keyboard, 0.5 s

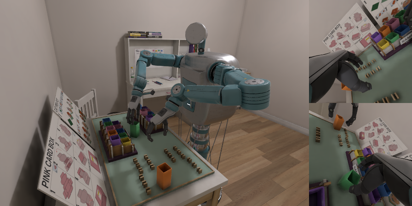R -110 444 862, 0 100 0, -38 0 -92, 63, tips 15 8 124, 24 86 126, 6 85 126. L 23 417 651, 0 100 1, 84 0 54, 63, tips 15 -8 124, 24 -86 126, 7 -86 126. Base. Camera 564, 1 37 93, 100 -2 0

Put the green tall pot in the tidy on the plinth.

L> d19 f18 s122 q2
